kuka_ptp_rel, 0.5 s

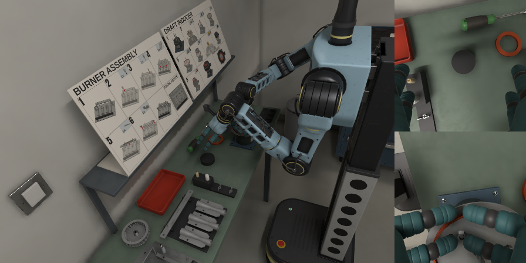R joints 49 16 -76 103 52 -95 87, 367 23 87, 2 7 -100, 99 -15 1, 5, tips 19 -11 109, 19 10 109, -19 11 109, -19 -11 109. L joints 2 -6 -3 134 0 -107 78, 447 186 185, 48 -12 -87, -25 -97 0, 112, tips 19 66 131, 19 -66 131, -19 -66 131, -19 66 132. Torso joints 782. Base. Camera 49 921 876, 42 -66 -62, -89 -44 -13

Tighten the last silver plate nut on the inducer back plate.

R: PTP_REL {A1 8.06, A2 1.62, A3 -7.99, A4 0.46, A5 10.14, A6 3.16, A7 -55.92}
R: GRIP(6.6)
R: SET_middle({middle_x 0.0, middle_y 1.1, middle_z 0.1})
L: PTP_REL {A1 -0.03, A2 0.00, A3 -0.06, A4 -0.01, A5 -0.04, A6 0.04, A7 0.03}
